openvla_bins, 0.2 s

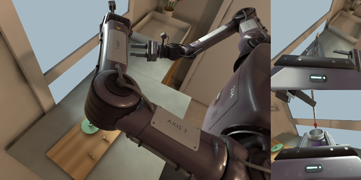R -13 -204 865, -100 -7 2, 7 -77 64, 54. L -104 -269 788, -16 -27 95, 99 -1 16, 7. Base. Camera 757, 12 -63 -77

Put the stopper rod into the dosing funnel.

128 128 128 128 128 128 125 127 135 137 128 128 128 0 128 128 128
